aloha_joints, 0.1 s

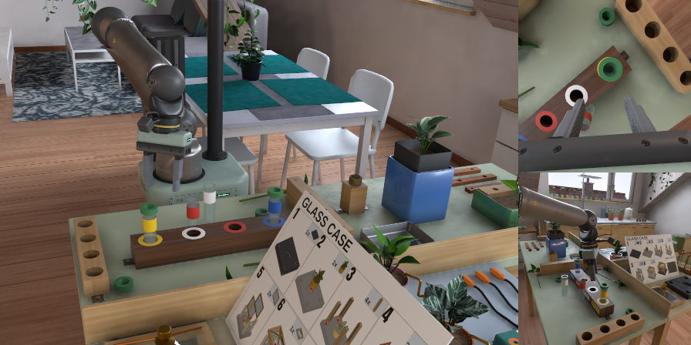R joints 74 32 81 102 -42 68 -128, 517 -148 170, 15 -11 -98, -57 -82 0, 54. Torso joints 402. Camera 1649 -369 711, -85 34 -41, 35 93 4
[1.298, 0.565, 1.410, 1.772, -0.731, 1.195, -2.241, 0.49, 0.402]

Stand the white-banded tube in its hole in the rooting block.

[1.452, 0.440, 1.570, 1.951, -0.727, 1.062, -2.142, 0.49, 0.402]
